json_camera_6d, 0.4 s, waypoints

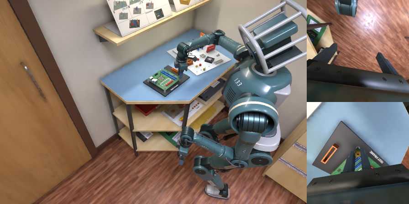R 184 -184 1309, 2 68 73, 20 72 -67, 16. L 175 305 1117, 2 68 73, -31 70 -65, 110. Base. Camera 1697, -2 -68 -73
{"right": {"position": [0.184, -0.184, 1.309], "rotation": [0.979, -0.159, 0.126, 0.202, 0.717, -0.668], "gripper": 0.016}, "left": {"position": [0.175, 0.305, 1.117], "rotation": [0.951, 0.215, -0.222, -0.308, 0.698, -0.646], "gripper": 0.110}, "base": [0.000, 0.000, 0.000]}

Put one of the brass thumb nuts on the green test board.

{"right": {"position": [0.182, -0.181, 1.312], "rotation": [0.977, 0.142, -0.157, -0.211, 0.719, -0.662], "gripper": 0.009}, "left": {"position": [0.174, 0.305, 1.117], "rotation": [0.951, 0.214, -0.222, -0.308, 0.698, -0.646], "gripper": 0.110}, "base": [0.000, 0.000, 0.000]}
